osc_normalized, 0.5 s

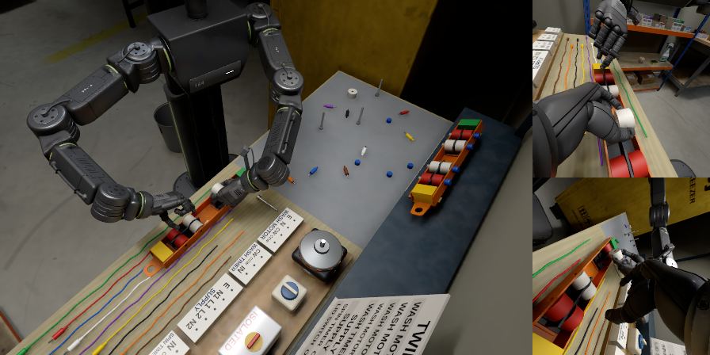R 513 -328 971, 41 25 -88, -27 95 14, 31, tips 13 10 105, 13 69 106, 5 37 62, -8 33 55, -18 32 50. L 462 -202 939, -73 -10 -67, -27 95 16, 19, tips 13 -17 104, 13 -59 105, 5 -38 53, -8 -36 47, -18 -35 43. Base. Camera 1012 -421 1748, -50 35 -79, 57 82 1

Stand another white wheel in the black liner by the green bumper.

[0.000, 0.000, 0.000, 0.000, 0.000, 0.000, 0.24, 0.000, 0.000, 0.000, 0.000, 0.000, 0.000, 0.000, 0.000, 0.000, 0.000, 0.000, 0.000, 0.000, 0.000, 0.000, -0.013, 0.002, -0.032, -0.002, 0.015, -0.002, 0.90, 0.000, 0.000, 0.000, 0.000, 0.000, 0.000, 0.000, 0.000, 0.000, 0.000, 0.000, 0.000, 0.000, 0.000, 0.000, 0.000, 0.000, 0.000]
